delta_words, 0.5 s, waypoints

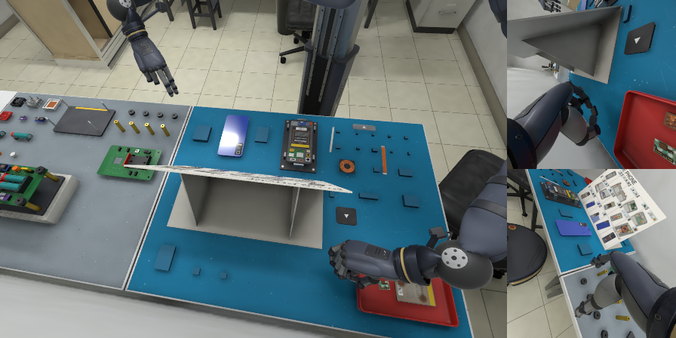R -314 537 640, 1 100 -1, 53 -1 -85, 94, tips 15 -8 124, 24 101 126, 6 102 125, -10 40 66, -21 39 60. L 164 594 59, -34 86 -39, 75 0 -66, 7, tips 18 -31 107, 18 -62 108, 6 -45 63, -10 -42 56, -22 -42 51. Base. Camera 649, -5 87 49, 100 5 0

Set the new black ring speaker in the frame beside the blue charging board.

R right 0 open 1t500499500i500500500r500500500l500500500 L right 59 up 6 away 105 ccw 2 close 7t500495498i501506497m500500501r500501501l501501501 B500500500
